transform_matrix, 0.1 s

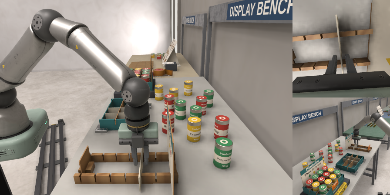R 536 -351 51, 0 0 -100, 97 -26 0, 22. Base. Camera 467 -835 449, 18 91 -36, 98 -21 -5
matrix: 0.260 0.966 0.002 0.536 0.966 -0.260 -0.003 -0.351 -0.003 0.002 -1.000 0.051; gripper: 0.022
base: 0.000 0.000 0.000

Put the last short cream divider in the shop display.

matrix: 0.260 0.966 0.002 0.536 0.966 -0.260 -0.004 -0.351 -0.003 0.003 -1.000 0.050
